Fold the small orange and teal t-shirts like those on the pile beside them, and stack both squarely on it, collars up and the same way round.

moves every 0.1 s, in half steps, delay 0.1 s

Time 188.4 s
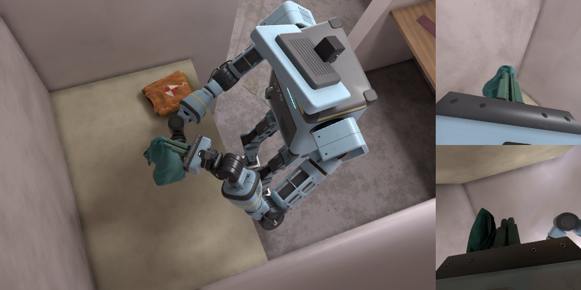C568 R505875365511505401599507512003e548863478 L490777361407509535535500594003e582834320

R480472525500526514500 L507504474500492500500
R478470527499526513500 L507508474500490500500
R477468528499526513500 L507510474500490500500
R478468531501528513500 L507508474500492500500
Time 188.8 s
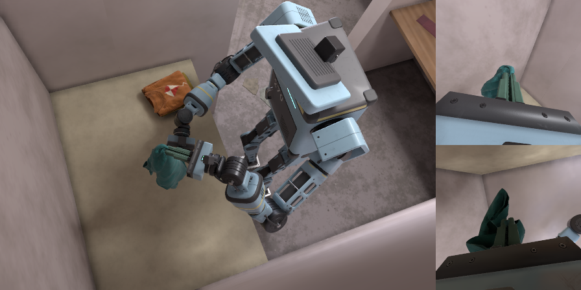C568 R501869370493505400598516494003e550866486 L491778356405509530530500595003e584835319

R478464531500528514500 L507508474500492500500
R480462532499524513500 L505510473500490500500
R484464530501520513500e505502527 L505510473500490500500
R485466528503518514500 L507508478500492500500
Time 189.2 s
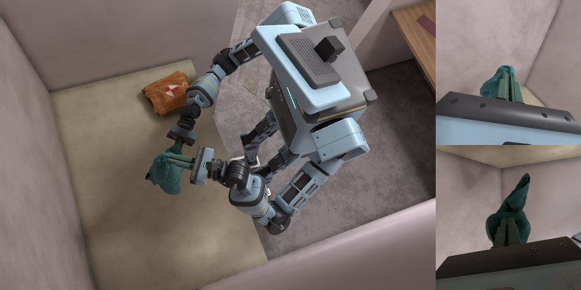C568 R495860378472504404592528474003e549865497 L492780349403509522522500597003e588837317

R482466531506518513500 L508512477500490500500
R480460539508520514500 L507516471502488501500
R476454546509522515500 L509518468500488500500
R473452549509522515500 L509520468500488500500
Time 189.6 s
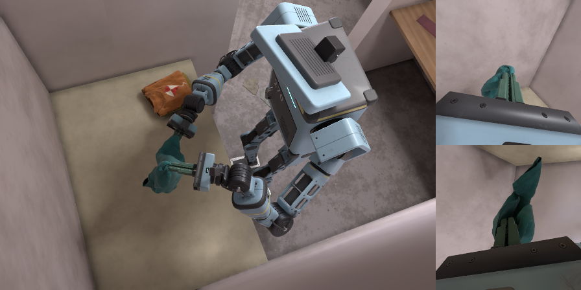C568 R492853385459505409585537464003e556870496 L494783344402509515515500599003e591839316

R475448551508522517500 L509520468500488500500
R475446551508522517500 L509524468500488500500
R477446547508522517500 L508522469499488502500
R479448541508522517500 L507524471500488500500
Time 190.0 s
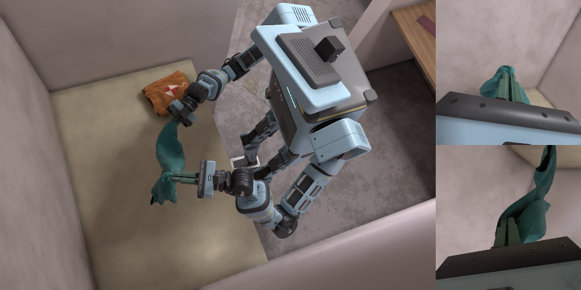C568 R485840397442505418571551452003e562873494 L496788336400508505505500600003e597843315

R481448538511522516500 L507526474500490500500
R483444534514518516500 L506526475500492500500
R487440532516514515500 L505528477500492500500
R486438534516512515500 L505532477500492500500
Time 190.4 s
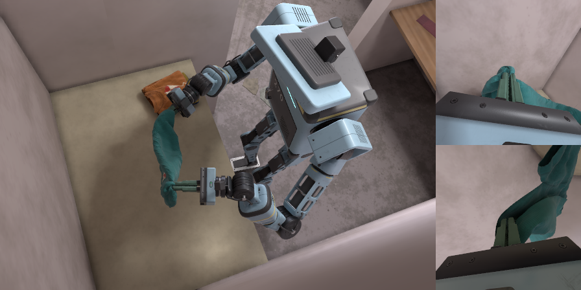C568 R482829404432504427559562449003e561873491 L497794331400509500500500600003e600846315

R484438533516512515500e467482493 L507536478500494500500
R486436529516514515500 L507536478500494500500
R490438527516514515500 L506534480500492500500
R489446524518512516500 L503528483500492500500
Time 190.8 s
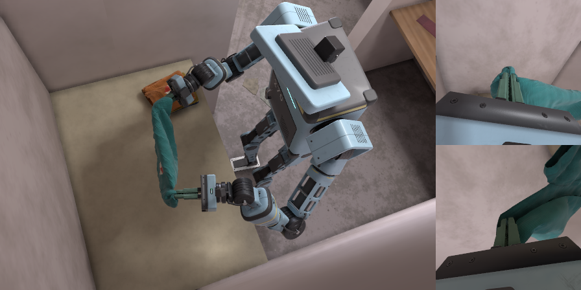C568 R479815411425505434546575452003e554869490 L499801326401509494494500600003e606851315

R490456520518512516500 L503524488500494500500
R493470515516514515500 L502518489500494500500
R496482510515512514500 L503512492500494500500
R498492503
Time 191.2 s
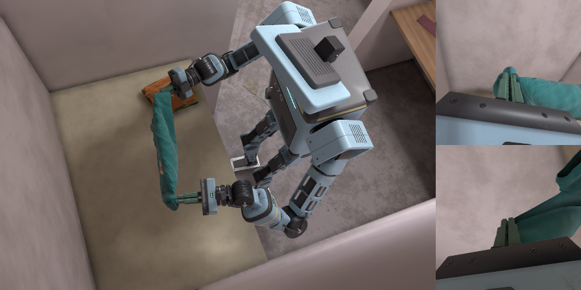C568 R477807415418504443533585459003e548864489 L499806324401509490490500599003e609854317

hold
R500500500
hold
hold
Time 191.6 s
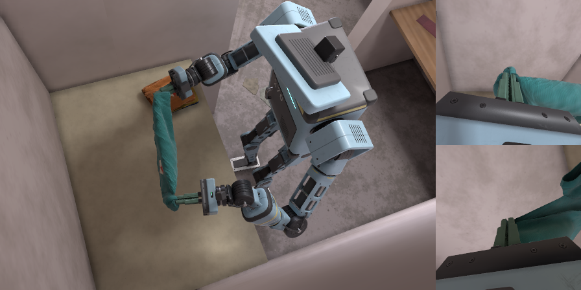C568 R477806416417504444531587460003e547864489 L499806324401509489489500599003e609854317

hold
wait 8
R501496498502500501500 L500504500
R504482493505496503500 L499526502
R507466485509492508500 L499548502
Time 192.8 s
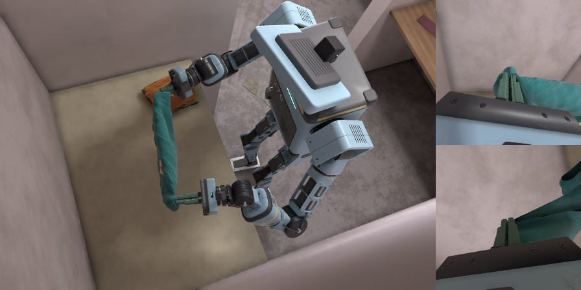C568 R477806415418504443531587461003e545862489 L499807324401508489489500599003e610855318

R509458482511490509500 L498558503
R509458482511490509500 L497558508
R508460484511490509500 L498556511
R508462484509490508500 L497556512
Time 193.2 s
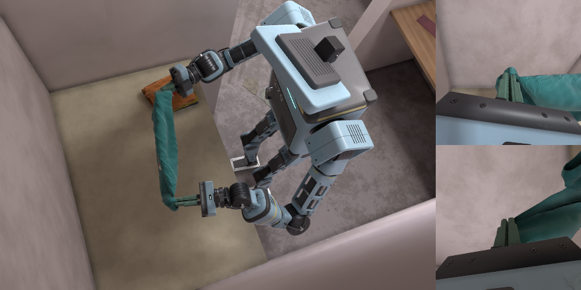C568 R479797412422503438527592471003e538855490 L499820325401509489489500599003e615861322

R509464482509490508500 L496554514
R508466479511490509500 L497554517
R508470479511490509500 L497550517
R510472480511490509500 L497550517
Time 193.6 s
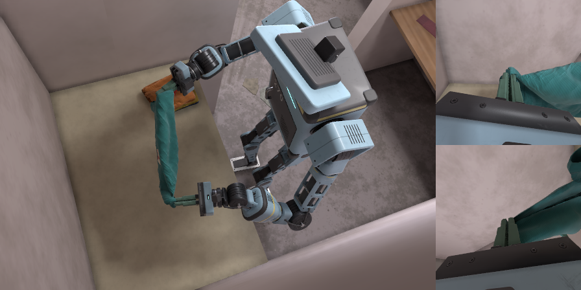C568 R481789407426503432523595480003e532848489 L498832328401509489489500599003e619867328

R510472480509488508500e483474494 L496550521500502500500
R509472478506486509500 L495550530500504500500
R512472474505486510500 L493552541500504500500
R513476473508486510500 L492558550500504500500
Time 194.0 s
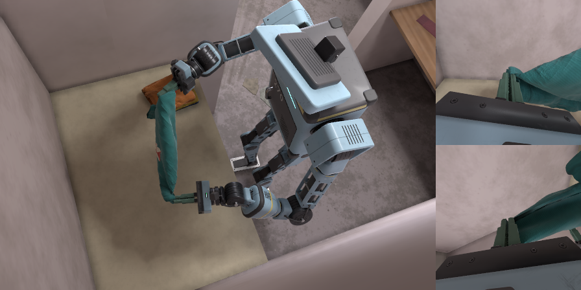C568 R483783402433503426518598488003e528843488 L497842334401508491491500600003e622871335

R513474473508486510500 L494554555500504500500
R514474471506486509500 L494554558500506500500
R513478473506486509500 L494550558500506500500
R513480473505486510500 L494548558
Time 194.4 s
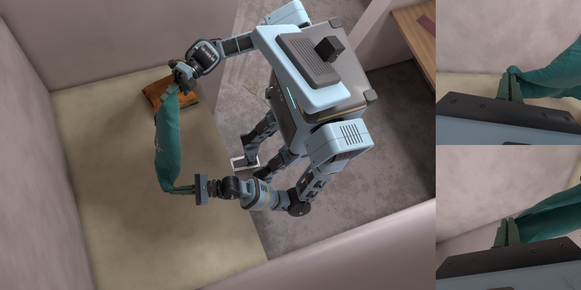C568 R486778396441503419512599495003e525836487 L495854346401508494494500600003e623876344

R512482477505486510500 L493540552500504500500
R511486483506486509500 L496532544500506500500
R509490486508486510500 L497522531
R506494490506486509500 L499516521500504500512
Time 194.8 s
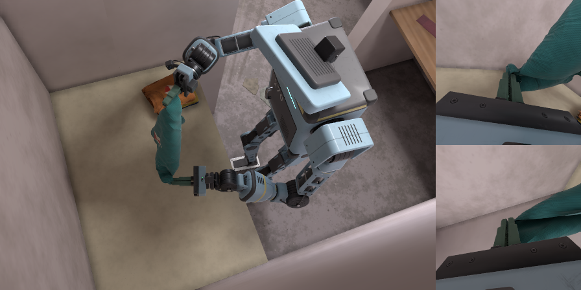C568 R488775392449503414505600501003e522832488 L494862357400508498498500600003e624878352

hold
L501502503
hold
L500500500500500500515
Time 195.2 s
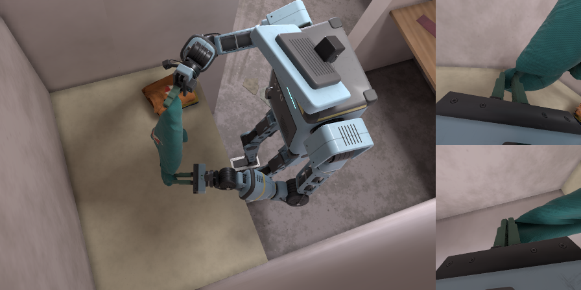C568 R488774391454504411502600503003e522831489 L494864358400508499499500600015e624878352

hold
hold
hold
L500500500500500500515
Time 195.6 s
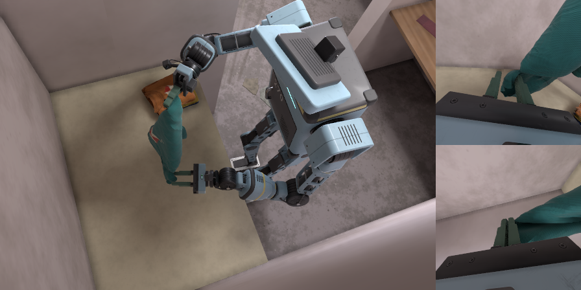C568 R488774391454504411502600503003e522831489 L494864358400508499499500600030e624878352

hold
hold
hold
hold
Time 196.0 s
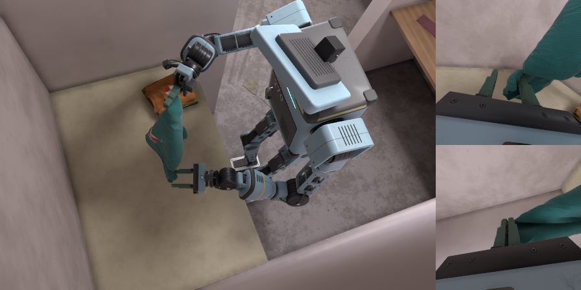C568 R488774391454504411502600503003e522831489 L494864358400508499499500600045e624878352

L509498496
L523494491500500500504
L540492482
L554488475500500500504
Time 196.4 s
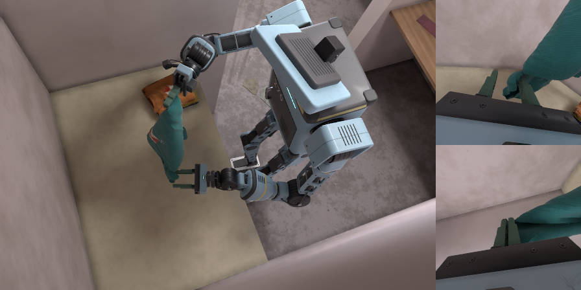C568 R488774391454504411502600503003e522831489 L496864358400508499499500600047e626878351

L565488472
L568488472
L565488472
L558488475500500500504
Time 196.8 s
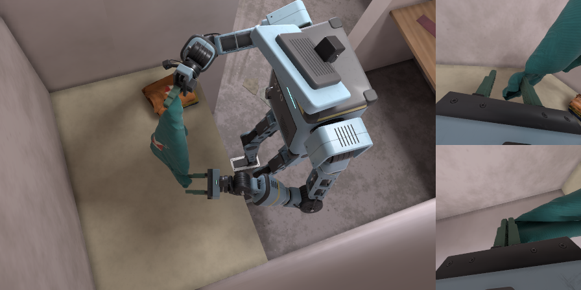C568 R489774391454503411502600503003e522831489 L512861351400509499499500600051e642876343

L543490480
L527494487
L513498494
hold
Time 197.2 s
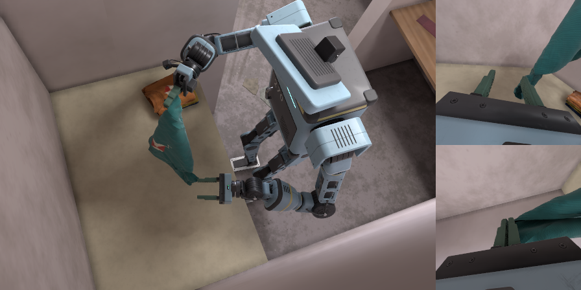C568 R489774391454503411502600503003e522831489 L520859347400509499499500600055e649874340

hold
hold
hold
hold
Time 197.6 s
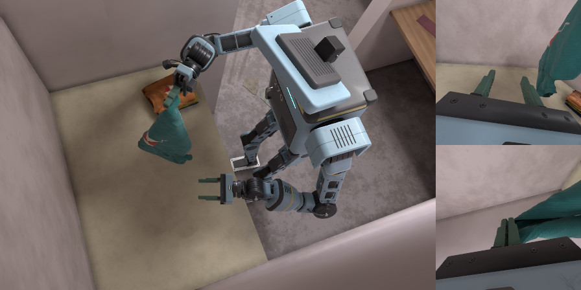C568 R488774391454504411502600503003e522831489 L520859347400509499499500600055e649874340

hold
hold
hold
hold
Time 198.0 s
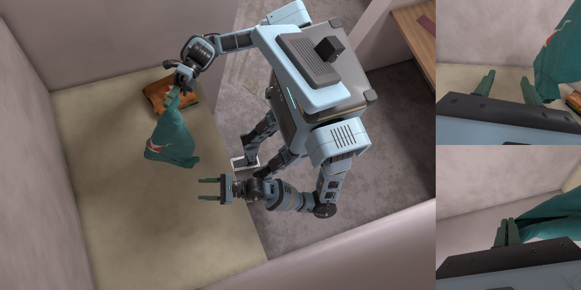C568 R489774391454504411502600503003e522831489 L520859347400509499499500600055e649874340

hold
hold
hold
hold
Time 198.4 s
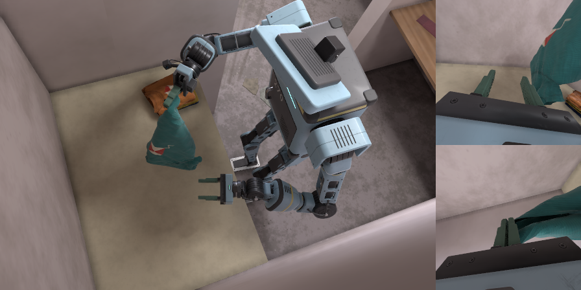C568 R489774391454504411502600503003e522831489 L520859347400509499499500600055e649874340

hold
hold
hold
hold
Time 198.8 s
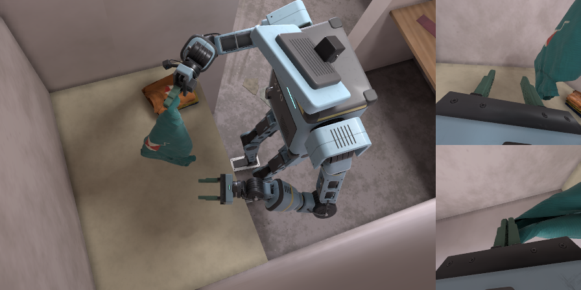C568 R489774391454504411502600503003e522831489 L520859347400509499499500600055e649874340

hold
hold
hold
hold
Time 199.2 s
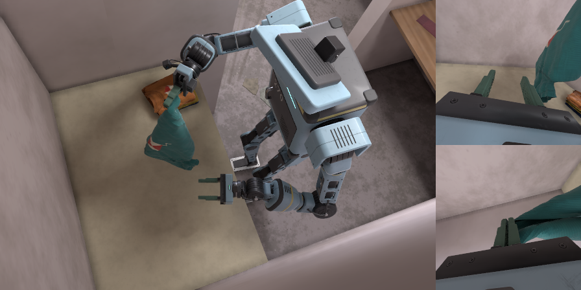C568 R489774391454504411502600503003e522831489 L520859347400509499499500600055e649874340

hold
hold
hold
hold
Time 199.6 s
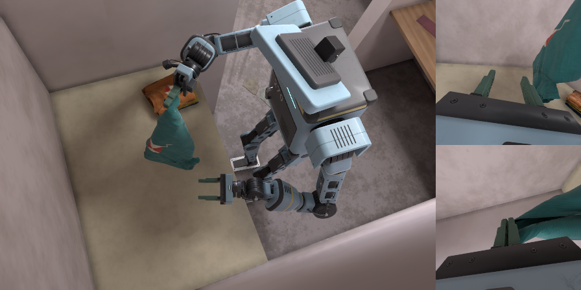C568 R489774391454504411502600503003e522831489 L520859347400509499499500600055e649874340

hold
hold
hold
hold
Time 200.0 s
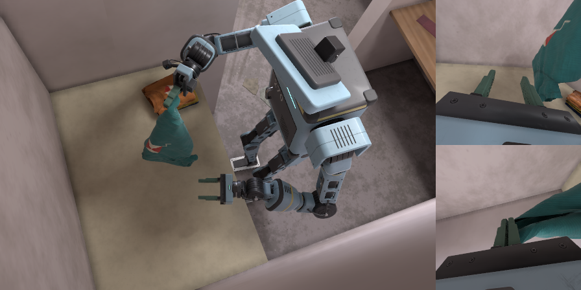C568 R489774391454504411502600503003e522831489 L520859347400509499499500600055e649874340

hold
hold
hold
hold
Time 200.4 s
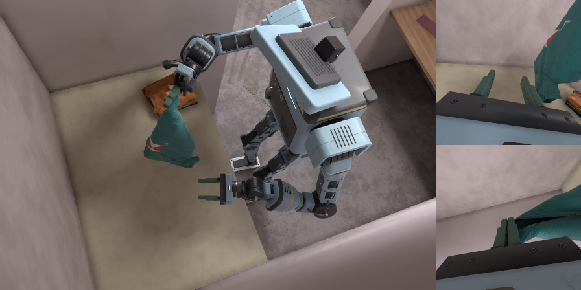C568 R488774391454504411502600503003e522831489 L520859347400509499499500600055e649874340

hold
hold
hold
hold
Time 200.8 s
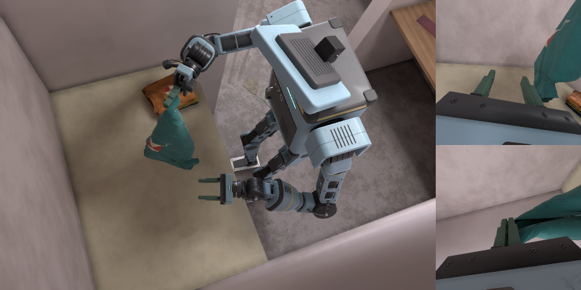C568 R489774391454504411502600503003e522831489 L520859347400509499499500600055e649874340

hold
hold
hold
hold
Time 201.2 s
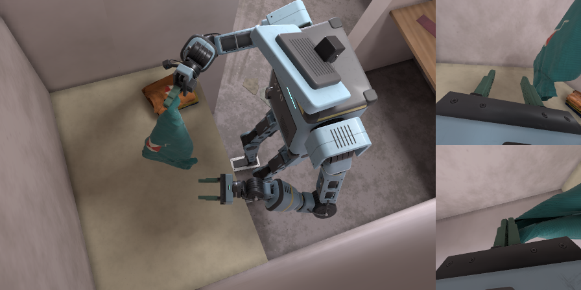C568 R489774391454504411502600503003e522831489 L520859347400509499499500600055e649874340

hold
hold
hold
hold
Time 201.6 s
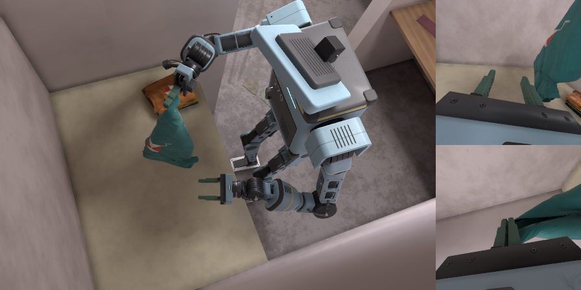C568 R489774391454504411502600503003e522831489 L520859347400509499499500600055e649874340

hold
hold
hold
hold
R496490495508500514500
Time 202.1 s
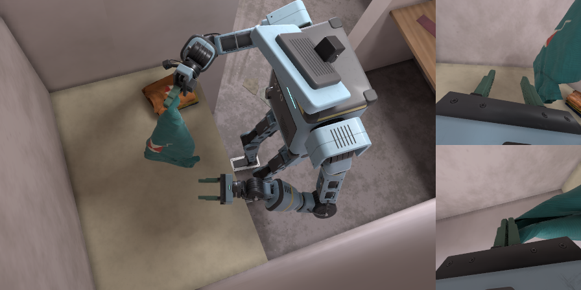C568 R489774391454504411502600503003e522831489 L520859347400509499499500600055e649874340

R491482492514498526500
R489478491515498528500
R488482490515500528500
R489480491514500530500
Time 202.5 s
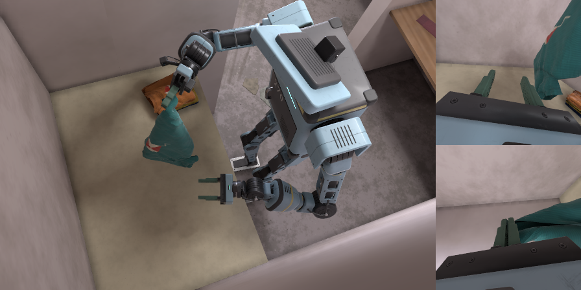C568 R487770389454504411484598512003e520825490 L520859347400509499499500600055e649874340

R491482492516498531500
R491482492514498530500
R490482494515500528500
R490484494515500528500
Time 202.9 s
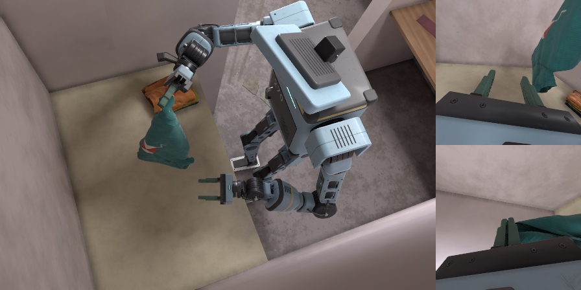C568 R484766387454504411460588525003e517816491 L520859347400509499499500600055e649874340

R493484493514498530500
R493486493514498530500
R493484493517500530500
R493486493517500530500
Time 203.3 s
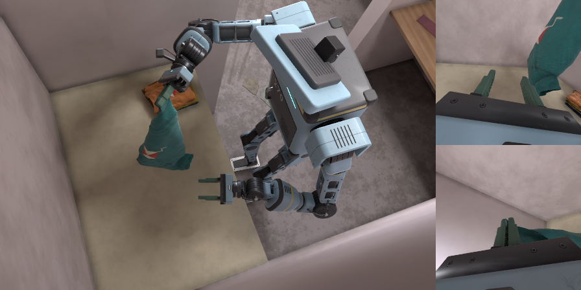C568 R482763385454504411443576532003e516811492 L520859347400509499499500600055e649874340

R494488494514500530500e497480501
R493490496514500530500e499484502
R495490497515498528500
R497488498515498528500
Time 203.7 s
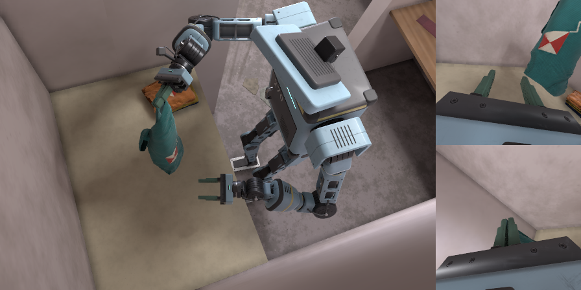C568 R481761384453504412428557540003e516806493 L520859347400509499499500600055e649874340

R495494497515500528500
R497494498514500530500
R499496497514498530500
R498496499517498530500
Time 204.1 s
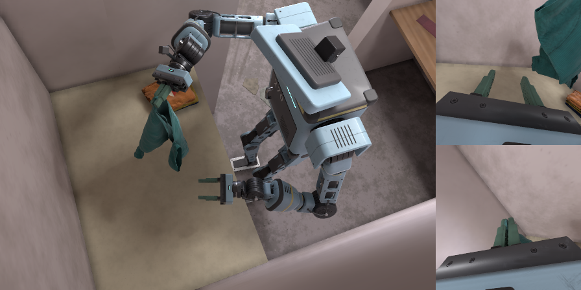C568 R480759383453503412417534545003e515801495 L520859347400509499499500600055e649874340

R498496499516500527500
R500498500508500517500
hold
hold
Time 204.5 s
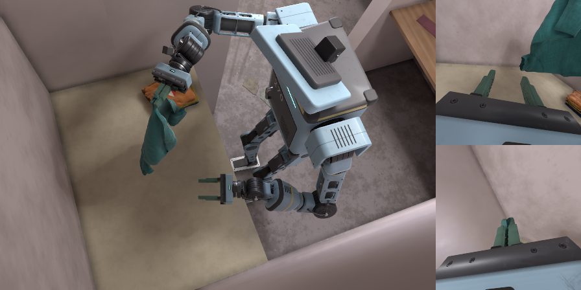C568 R480759383453504412413517546003e515798496 L520859347400509499499500600055e649874340

hold
hold
hold
hold
